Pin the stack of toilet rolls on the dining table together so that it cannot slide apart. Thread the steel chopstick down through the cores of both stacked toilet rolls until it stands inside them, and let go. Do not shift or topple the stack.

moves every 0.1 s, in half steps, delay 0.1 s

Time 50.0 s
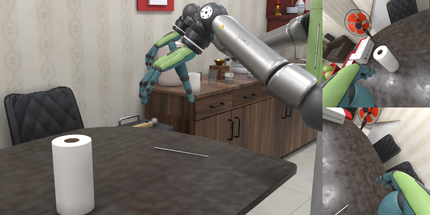C513 R505549620500600500400500500096t515488623i521606624m504606625r487607622l472604602e586540669 L507552490500600499600500500096t515512623i521394624m504394625r487393622l472396602e582545436

hold
Rm500498500
Ri498500500m500481499r500489501l500498501
Ri496500500m500456485r500458494l502476507
Ri495500500m502444462r502436467l506446496
Ri496500500m502457456r503447447l507438468
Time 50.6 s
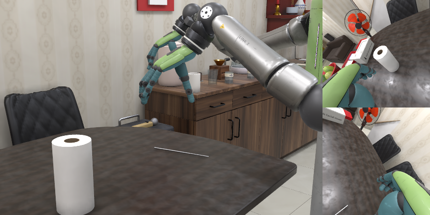C513 R505549620500600500400500500087t515488623i518605624m504575619r487580621l473591608e586540669 L507552490500600499600500500096t515512623i521394624m504394625r487393622l472396602e582545436

Rm502480467r502475452l504460454
Rl502486464
Rm500498493r500500493
Ri500497501m500500495r500500497l501501493
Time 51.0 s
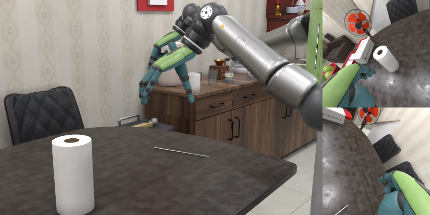C513 R505549620500600500400500500072t515488623i515605624m506543578r490540568l478538565e586540669 L507552490500600499600500500096t515512623i521394624m504394625r487393622l472396602e582545436

R504508499500494500500t500506501i500489501
R508522497500484500500t500511502i500484500
R513538496500476500500t500512501i500486496l500500499
R517548493500470500500t500511500i500488489
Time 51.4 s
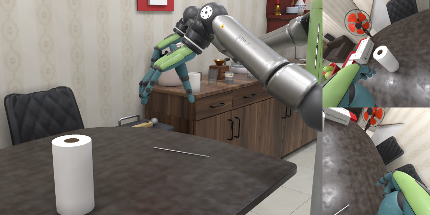C513 R506552620500600500400500492057t515495625i516592625m506544574r490540566l479539560e588541670 L507552490500600499600500500096t515512623i521394624m504394625r487393622l472396602e582545436

R519558493500464500500t500510494i501488484
R521564492500464500500t500511487i501489487
R521570492500464500500t501512483i501490493
R521570492498464500500t501510487i501491498
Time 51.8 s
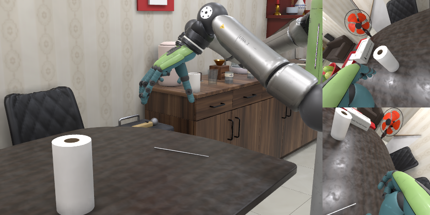C513 R510565618500600501406500466035t516510617i516576609m506544574r490540566l478539559e595547674 L507552490500600499600500500096t515512623i521394624m504394625r487393622l472396602e582545436

R519574493498464500500t501511493i500494500
R519578493500464500500t500510498i500496500
R519582493500464500500t500502499i501496499
R517582493500464500500t500506498i502490496m500500497r500501498l501500498
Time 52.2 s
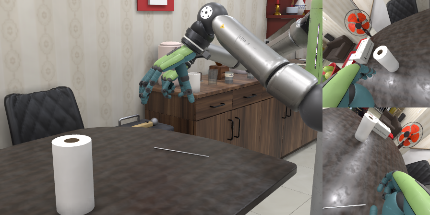C513 R515581616500600500419500442019t517523607i517569608m506544574r490540566l478539559e602552675 L507552490500600499600500500096t515512623i521394624m504394625r487393622l472396602e582545436

R515586493500464500500t500500499i500500499m500500501r500500501l501500500
R515588493500464500500t500502500i499503501m500500501r500500501
R513588496500464500500t501501501l500500501
R511588496500464502500
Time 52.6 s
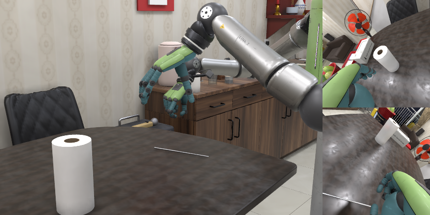C513 R518601615500600500438501422016t517524606i517567607m506543574r490540566l479539559e605557674 L507552490500600499600500500096t515512623i521394624m504394625r487393622l472396602e582545436

R510586496500470500500
R508584497500478500500
R504574497500488500500
R502562498
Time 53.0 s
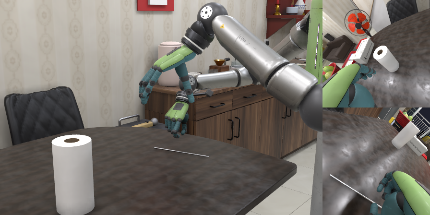C513 R520620614500600500455500411015t518526607i517568608m506543574r490540566l479539560e605563669 L507552490500600499600500500096t515512623i521394624m504394625r487393622l472396602e582545436

R500538500
hold
R500500500500500502500
hold
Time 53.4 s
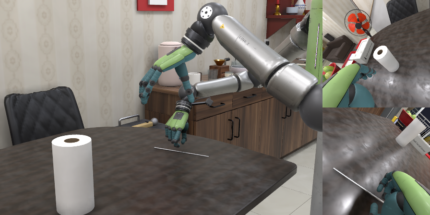C513 R520626614500600500455500411015t518526607i517569608m506543574r490540566l479539560e605566666 L507552490500600499600500500096t515512623i521394624m504394625r487393622l472396602e582545436

hold
R500502498
R501506494
R500508490
R500508490
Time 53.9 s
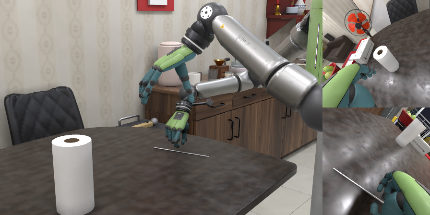C513 R520627614500600500455500411015t518526607i517569608m506543574r490540566l479539560e606566666 L507552490500600499600500500096t515512623i521394624m504394625r487393622l472396602e582545436

R502508489500498500500
R502508489
R500510490
R501512492
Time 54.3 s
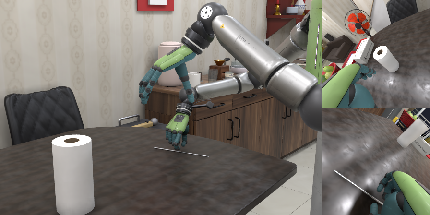C513 R521629611500600500456500410015t518526607i517569608m506543574r490540566l479539560e605567664 L507552490500600499600500500096t515512623i521394624m504394625r487393622l472396602e582545436

R501512492
R501512494
R499512496
R500514498
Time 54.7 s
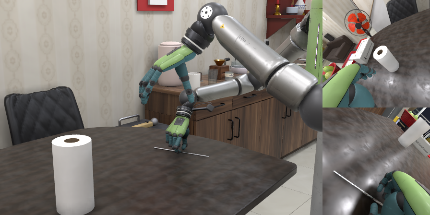C513 R521631609500600500456500410015t518526607i517569608m506543574r490540566l479539560e605568663 L507552490500600499600500500096t515512623i521394624m504394625r487393622l472396602e582545436

R500514500
R500516500
R500500500t499500500
hold
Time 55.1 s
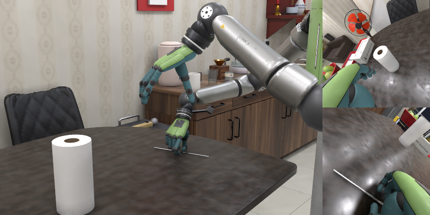C513 R520633609499600500456500410015t518526606i517568607m506543574r490540566l479539560e605569662 L507552490500600499600500500096t515512623i521394624m504394625r487393622l472396602e582545436

R500500500
hold
hold
Rt501505500i501495500
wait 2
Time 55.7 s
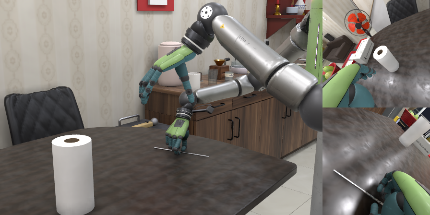C513 R521633609500600500456500410014t517526606i517568608m506543574r490540566l479539560e605569662 L507552490500600499600500500096t515512623i521394624m504394625r487393622l472396602e582545436

Ri500495500
Rt500501500i500495500
Rt500501500
Rt500503500i501495500
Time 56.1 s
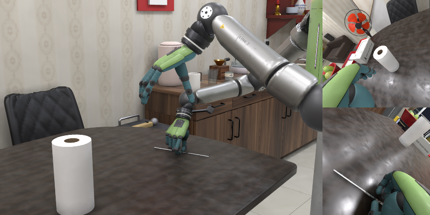C513 R521633609500600500456500410007t518531606i518561608m506543574r490540566l479539560e605569662 L507552490500600499600500500096t515512623i521394624m504394625r487393622l472396602e582545436

Rt500503500i501495500
Rt500504500
Rt500503500i500495500
Rt500503500i500496500
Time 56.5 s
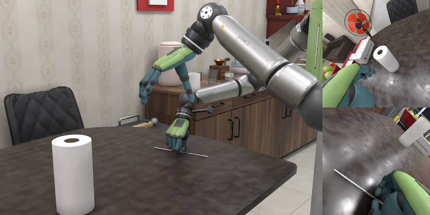C513 R521633609500600500456500410001t518534607i519556608m506543574r490540566l479539560e605569662 L507552490500600499600500500096t515512623i521394624m504394625r487393622l472396602e582545436

Rt500503500i500496500
Rt500499499i500499499
Rt500501498i500498498m500500497r500500497l500500498
R501500496500496500500
R500498488500490500500t500503499i500497499m500500497r500500497l501500497
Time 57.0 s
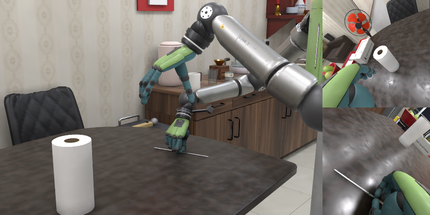C513 R521633609500600500456500410000t518535606i519554607m506543574r490540566l478539559e605569662 L507552490500600499600500500096t515512623i521394624m504394625r487393622l472396602e582545436

R499498480500484500500m500500497r500500497
R500498476500480500500m500500497r500500497l501501498
R501498471500476500500m500500497l500500498
R498498466500470500500t501503499i501497499m500500497r500501498l500501498
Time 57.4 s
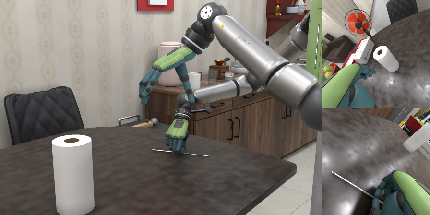C513 R521633605500600500466500406000t517536606i519553608m506544570r490540562l479539556e602569660 L507552490500600499600500500096t515512623i521394624m504394625r487393622l472396602e582545436

R500498464500468500500
R500498462500468500500
R500500464500468500500
R500500464500468500500
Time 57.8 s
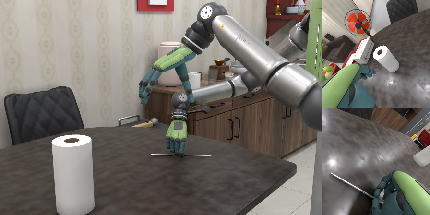C513 R521632598499600500489500401000t518536606i520553608m506544567r490541560l479540554e596568654 L507552490500600499600500500096t515512623i521394624m504394625r487393622l472396602e582545436

R500500465500470500500
R500498462500468500500
R500500464500468500500
R500500465500470500500
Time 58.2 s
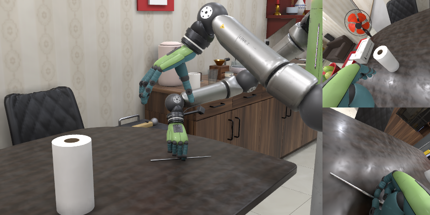C513 R521632590499600500513500401000t518536606i520553608m506544567r490541560l479540554e589567646 L507552490500600499600500500096t515512623i521394624m504394625r487393622l472396602e582545436

R501502467500472500500
R499500468502474500500
R500500474502478500500
R501502480500480500500
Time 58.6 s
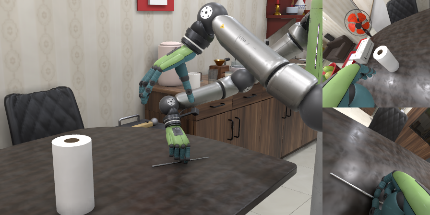C513 R521632582499600500534500406000t518536606i520553608m506544567r490541560l479540554e582565637 L507552490500600499600500500096t515512623i521394624m504394625r487393622l472396602e582545436

R500502488500486500500
R499500494
R500500498
hold
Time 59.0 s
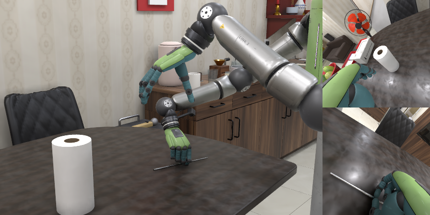C513 R521632579499600500544500410000t518536606i520553608m506544567r490541560l479540554e580564632 L507552490500600499600500500096t515512623i521394624m504394625r487393622l472396602e582545436

hold
Lm500501500
Li498500500m500515500r500508501l500501501
Li496500500m500547485r500538496l502520507
Ri500496498r500501499l500500499 Li495500500m501556465r502563471l505552499
Li496500500m502544453r502555450l507563472
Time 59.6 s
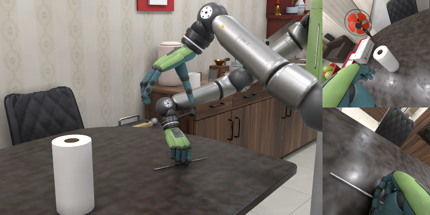C513 R521633579499600500544500410000t518536606i520553608m506544567r490541560l479540554e580564632 L507552490500600499600500500094t515512623i519394624m504412624r487405623l472400604e582545436

Lm502519463r502529450l505544452
Lr501507474l502515459
Lm501501493r501501494l500500480
Lr501500498
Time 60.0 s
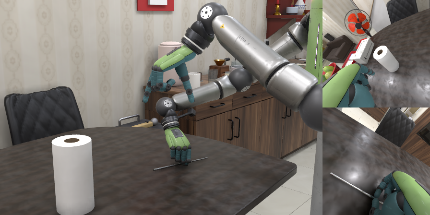C513 R521633579499600500544500410000t518536606i519553608m506543567r490542559l478540553e580564632 L507552490500600499600500500072t515512623i515395624m506456576r489460570l478462565e582545436

Rt500502500i500498499 L500506510500504500500t500495501i500510501r500499496l501500498
Rt501500500i500499500 L497516531500512500500t500489502i500516501
Rt500499500i500501500 L494526550500518500500t500489501i500516497
Rt500498500i500502500 L492534562500522500500t500489500i500513489
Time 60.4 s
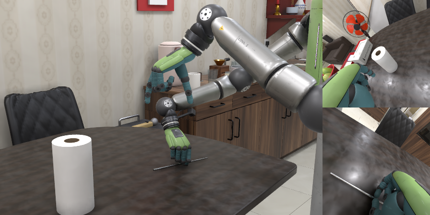C513 R521632579499600500544500410000t518535607i519553608m506543567r490542559l478540553e580564632 L507554493500600499600500496063t515508624i515404625m507456574r490460567l479461560e582546437

Rt500497500i500503500 L493538568500524500500t500490495i501512483
Rt500496501i499503500 L494542570500524500500t500489488i501510486
Rt500493500i499511499m500500502r500500502l500500502 L494544570500524500500t501488483i501510493
Rt499491500i498513499m500500505r500498503l500499504 L494544570502524502500t501490486i501510498
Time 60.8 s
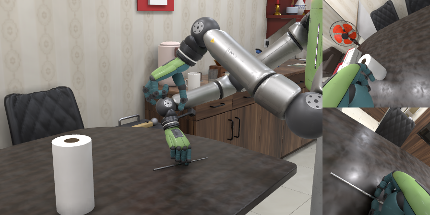C513 R521633579499600500544500410002t518532607i519555608m506543567r490542559l478540553e580564632 L505562507501600499598499478039t516493620i516422609m507456574r490460566l479461560e578552444

R500486502t500494500r500498504 L493544566502522502500t501488492i500505500
R503464508t499498499m500500505r500498503l501499504 L493548566500522500500t500489497i500504500
R507446519500506500500r500500502 L493548564500522500500t500496499i501506499r500500499l500500499
R514436532500516498500m500500502r500500502e522490567 L493550566500524500500t499502500i500502500l500500499
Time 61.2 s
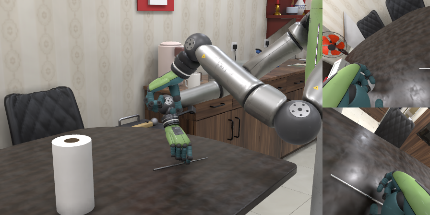C513 R521629580499600500544500410016t517524607i517568607m506543572r490540563l478539557e580563635 L504572522500600499592499462021t517479607i517430608m507456574r490460566l479461560e574557452

R521436549498526498500m500500501r500500502l500500501 L495552564500524500500t501500500l500500501
R525438563498532500500r500500502 L495554564500524502500t501497500l500500501
R531444572500536500500m500500501 L494554562500522502500i500499500
R534448579500536498500 L494556558500522500500t500494498i501506497m500500499r500500499l500500499
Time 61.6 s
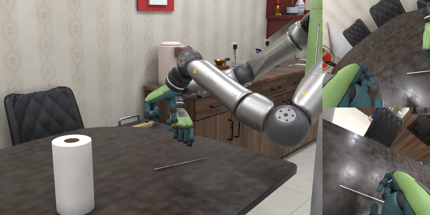C513 R525615590499600500527500404016t517525606i517569607m506543574r490540565l479539559e588562652 L502584537500600499584499445018t517477607i517432608m507456574r490460566l479461560e572562460

R536450589500534498500 L494558558502524500500t500499500i500499500m499500500r500500501l501500500
R538454591500530498500 L495560556502524500500
R538460591500528498500 L496562549500524500500m500500501r500500501
R539464595500526500500e575464570 L496564547500526502500
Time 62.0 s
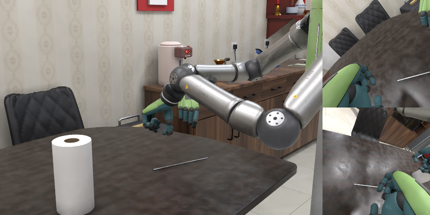C513 R533604609500600500502500400016t517525606i517569607m506543574r490540566l479539559e603559671 L501597549501600500573499431014t517474606i517433607m506456574r490460566l479461560e570566469

R539466595498524500500e574458566 L496568545500528502500
R539468595498524498500 L497572541500528500500
R539470595500522498500 L496572533502522500500
R538472591500520500500 L498568523502512500500
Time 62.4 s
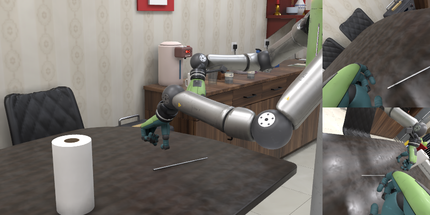C513 R541596630499600499482499402016t517525606i517569607m506543574r490540566l479539559e620550685 L500612559500600499557499418016t517475606i517431608m506456574r490460566l479461560e569568477

R532476580500518500500 L498562514500506502500
R528482568500514498500 L500552510
R518490544500508498500 L500532502500500500500
R507496519 L500514500
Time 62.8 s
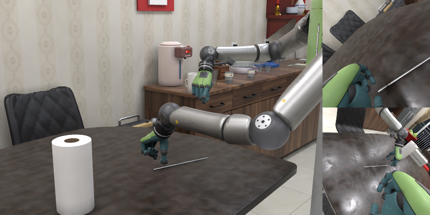C513 R548590647500600499469499405016t517525606i517569607m506543574r490540566l479539559e633540693 L499625563500600500551500414016t517475606i517431608m506456574r490460566l479461560e570571483

hold
hold
R500500500
hold
L500500500
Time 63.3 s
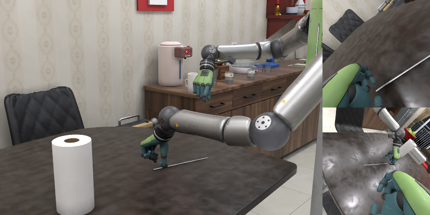C513 R549590650500600499468499405016t517525606i517569607m506543574r490540566l479539559e635539694 L499627563500600500551500414016t517475606i517431608m506456574r490460566l479461560e570571484

L501504504
L501508508
L502508510500502500500
L500508510
L500508510
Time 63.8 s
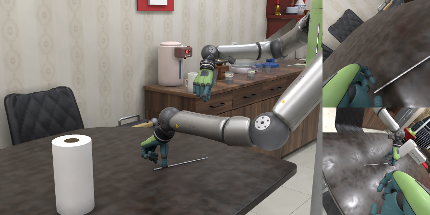C513 R549590650500600499468499405016t517525606i517569607m506543574r490540566l479539559e635539694 L500628564500600500551500414016t517475606i517431608m506456574r490460566l479461560e570572485

L502512510500502500500
L501514508
L499512506
L499512506
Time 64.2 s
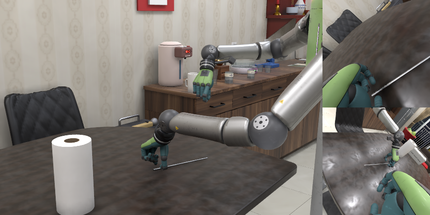C513 R549590650500600499468499405016t517525606i517569607m506543574r490540566l479539559e635539694 L500631566500600500550500413016t517475606i517431608m506456574r490460566l479461560e570572487

L501514504
L502516502
L500516500
L500500500i500500501
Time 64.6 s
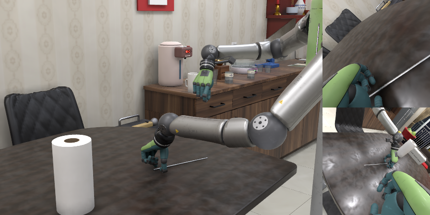C513 R549590650500600499468499405016t517525606i517569607m506543574r490540566l479539559e635539694 L499633567500600500550500413016t517475606i517432607m506456574r490460566l479461560e570573489

hold
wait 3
Lt500498500i500502500
Lt500495500i500505500
hold
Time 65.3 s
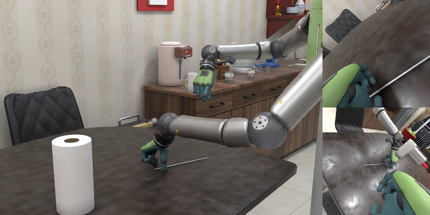C513 R549590650500600499468499405016t517525606i517569607m506543574r490540566l479539559e635539694 L499633567500600500550500413015t517474606i517432608m506456574r490460566l479461560e570573489

Li500505500
Lt500498500i500505500
Li500505500
Lt500498500i500505500
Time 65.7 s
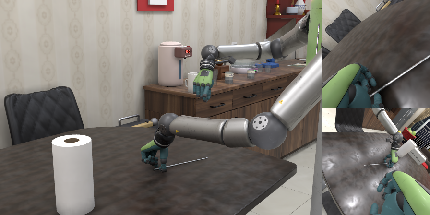C513 R549590650500600499468499405016t517525606i517569607m506543574r490540566l479539559e635539694 L500633567500600500550500413008t517469606i518438608m506456574r490460566l479461560e570573489

Lt500497500i500505500
Lt500496500i500505500
Lt500496500i500505500
Li500505500
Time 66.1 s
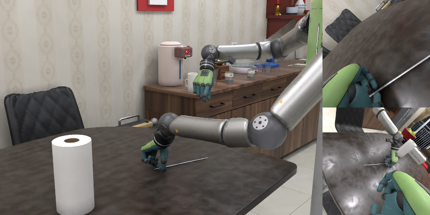C513 R549590650500600499468499405016t517525606i517569607m506543574r490540566l479539559e635539694 L499633567500600500550500413002t517467607i519444608m506456574r490460566l479461560e570573489

Lt500497500
Lt500501499i500501499
Lt500500499m500500498r500500498l500500498
Lt500498499i500502499m500500497r500500497
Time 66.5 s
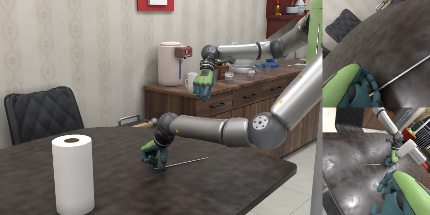C513 R549590650500600499468499405016t517525606i517569607m506543574r490540566l479539559e635539694 L499633567500600500550500413000t517465607i519446608m506456574r490460566l479461560e570573489

L500490500l500500497
L500474500m500500497r500500497
L498458500i500502499r500499498l500499498
L498448498
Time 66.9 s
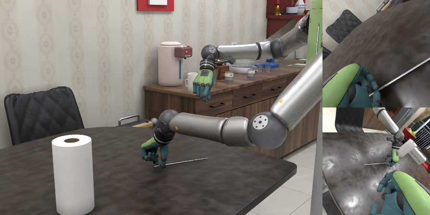C513 R549590650500600499468499405016t517525606i517569607m506543574r490540566l479539559e635539694 L500630567500600500550500413000t517464607i519447608m507456571r490460563l479461557e570572488

L499434496
L497422496
L495412497
L495410493500500500500
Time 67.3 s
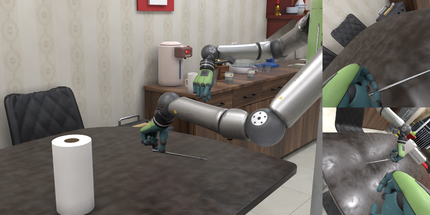C513 R549590650500600499468499405016t517525606i517569607m506543574r490540566l479539559e635539694 L499614567500600500550500413000t517464607i519447608m507456570r490459562l479460556e567569484

L494412491497500505500
L495416493494500511500
L495432493489500518500
L497446494486500523500
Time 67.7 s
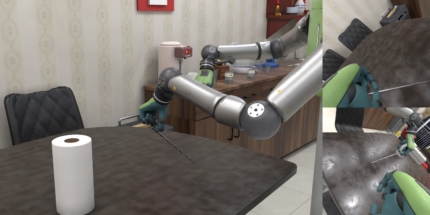C513 R549590650500600499468499405016t517525606i517569607m506543574r490540566l479539559e635539694 L498596565494600497550500413000t517464607i519447608m507456570r490459562l479460556e563564481

L497460496484500527500
L497466494483500531500
L499472496483500531500
L500476498481500532500
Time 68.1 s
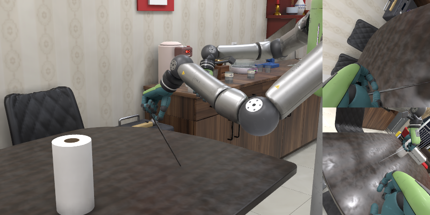C513 R549590650500600499468499405016t517525606i517569607m506543574r490540566l479539559e635539694 L496587563473595485550500413000t517464607i519447608m507456570r490459562l479460556e561561479

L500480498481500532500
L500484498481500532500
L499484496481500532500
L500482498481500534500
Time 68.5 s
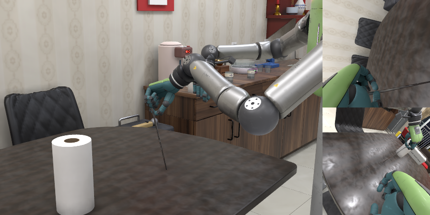C513 R549590650500600499468499405016t517525606i517569607m506543574r490540566l479539559e635539694 L495582562451583472550500413000t517464607i519447608m507456570r490459562l479460556e561560479

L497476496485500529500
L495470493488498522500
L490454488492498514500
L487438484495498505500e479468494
